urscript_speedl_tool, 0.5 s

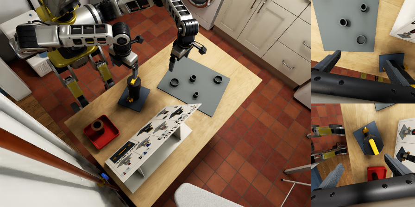R -73 719 509, 0 100 0, 81 0 -58, 105. L 178 744 589, 0 100 0, -66 1 -75, 110. Base. Camera 1819, 8 90 43, 100 -9 0

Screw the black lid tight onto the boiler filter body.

speedl(in_tool([-0.067, -0.155, -0.051, -0.01, 0.00, 0.00]), a=5) # right
rq_move(3) # right
speedl(in_tool([0.000, 0.000, 0.000, 0.00, 0.00, 0.00]), a=5) # left
rq_move(1) # left
set_base([0.000, 0.000, 0.000])
